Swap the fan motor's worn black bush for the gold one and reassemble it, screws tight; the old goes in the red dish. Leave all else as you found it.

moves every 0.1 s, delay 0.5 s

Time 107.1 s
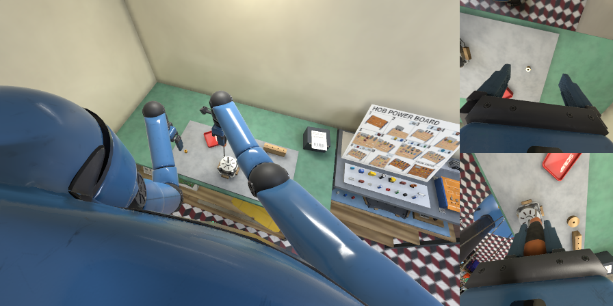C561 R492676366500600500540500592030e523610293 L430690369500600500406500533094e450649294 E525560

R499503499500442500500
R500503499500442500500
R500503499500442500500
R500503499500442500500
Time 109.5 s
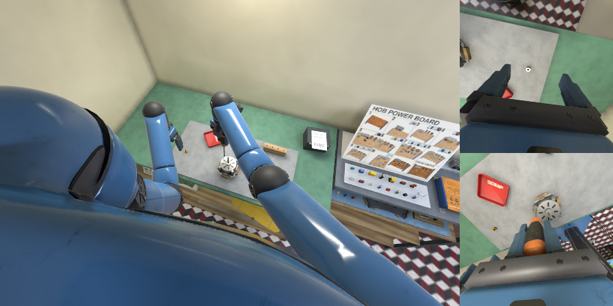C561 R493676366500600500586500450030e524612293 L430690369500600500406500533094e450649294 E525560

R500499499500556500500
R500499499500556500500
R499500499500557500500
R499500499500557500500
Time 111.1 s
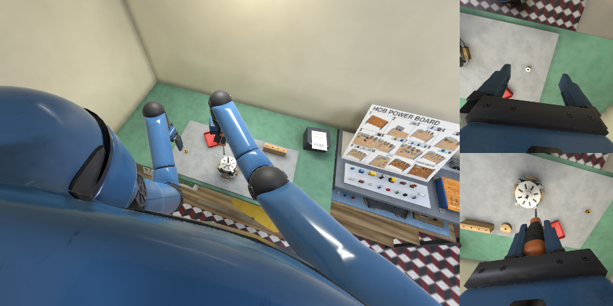C561 R492674365500600500400500505030e523612292 L430690369500600500406500533094e450649294 E525560

R501499501500557500500
R501499501500557500500
R501500500501553500500
R501504500501532500500
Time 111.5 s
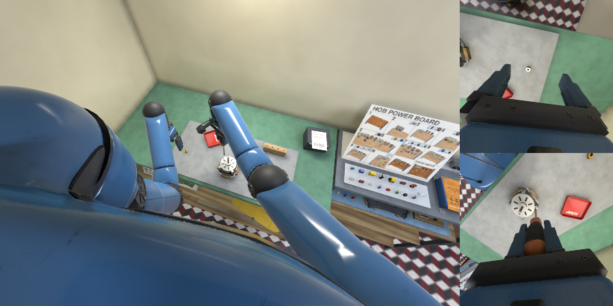C561 R492674366500600500440500580030e523611292 L430690369500600500406500533094e450649294 E525560

R500508500500511500500
hold
R500503499
hold
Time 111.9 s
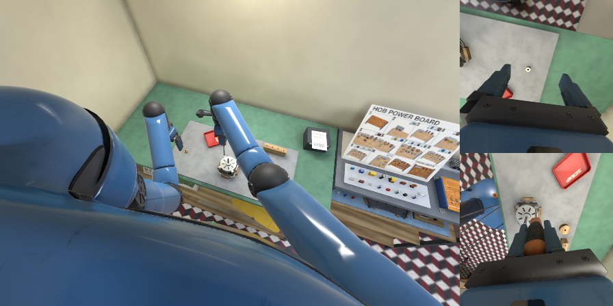C561 R492674366500600500522500598030e523611293 L430690369500600500406500533094e450649294 E525560

hold
R500503500500476500500
R499503499500451500500
R499503499500443500500
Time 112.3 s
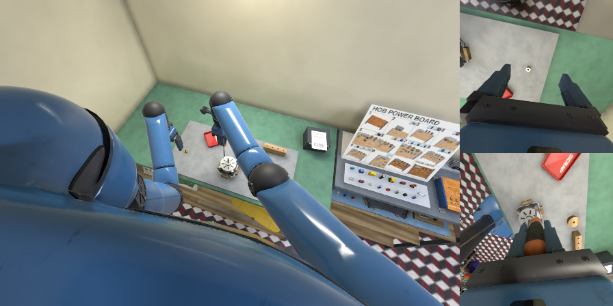C561 R492676366500600500540500591030e523610293 L430690369500600500406500533094e450649294 E525560

R499503499500442500500
R500503499500442500500
R500503499500442500500
R500503499500442500500
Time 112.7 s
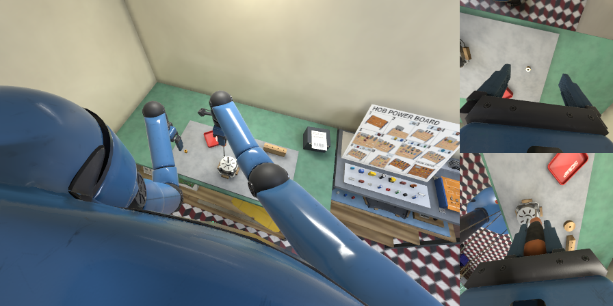C561 R492676366500600500517500599030e523611293 L430690369500600500406500533094e450649294 E525560

R500503499500442500500
R501503499500442500500
R501503499500442500500
R501503499500442500500
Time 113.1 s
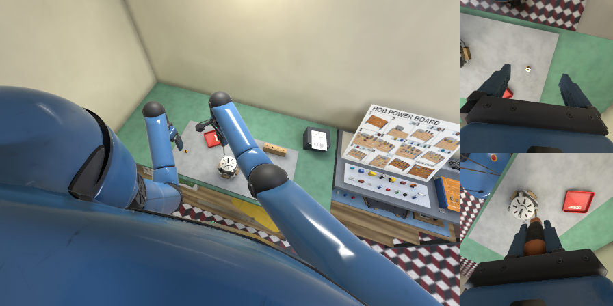C561 R492676366500600500436500576030e523611293 L430690369500600500406500533094e450649294 E525560

R501503499500442500500
R502503499500442501500
R502503500500442501500
R501503500500442500500
